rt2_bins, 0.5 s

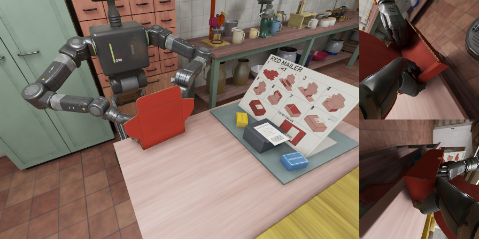R 545 -100 844, 72 7 -69, -15 99 -6, 4, tips 17 36 123, 20 55 124, 4 54 124, -12 56 120, -27 55 109. L 532 102 853, 16 22 -96, -6 98 21, 22, tips 20 -31 123, 21 -68 125, 4 -68 125, -12 -65 121, -27 -65 109. Base. Camera 1175 -182 1430, -71 33 -62, 45 89 -4

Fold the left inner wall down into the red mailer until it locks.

0 128 128 128 128 128 128 255 128 128 128 128 128 128 128 128 128 128 128 128 128 128 128 128 128 130 128 128 128 238 128 128 128 128 129 128 127 129 128 128 129 127 128 128 128 128 128 128
